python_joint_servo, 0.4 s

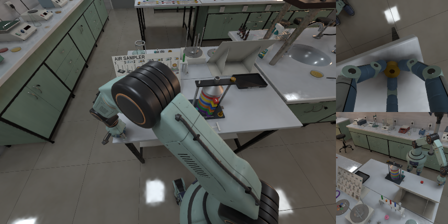R joints -45 43 89 -8 42 18, 376 401 19, 0 1 -100, 85 53 1, 23, tips 0 -19 147, 17 10 147, -17 10 147. Torso joints 271. Base. Head -12 56. Camera 42 195 679, 55 -12 -83, -21 -98 0
arm.servo_j([-0.781, 0.757, 1.554, -0.136, 0.727, 0.316])
arm.gripper.move(0.023)
arm.move_thumb(0.000, -0.019, 0.147)
arm.move_index(0.017, 0.010, 0.147)
arm.move_middle(-0.017, 0.010, 0.147)
torso.move(0.271)
base.move(0.000, 0.000, 0.000)
head.move(-0.210, 0.977)

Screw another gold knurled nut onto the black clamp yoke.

arm.servo_j([-0.771, 0.685, 1.590, -0.138, 0.759, 0.248])
arm.gripper.move(0.005)
arm.move_thumb(0.000, -0.004, 0.139)
arm.move_index(-0.001, -0.001, 0.136)
arm.move_middle(0.002, -0.001, 0.136)
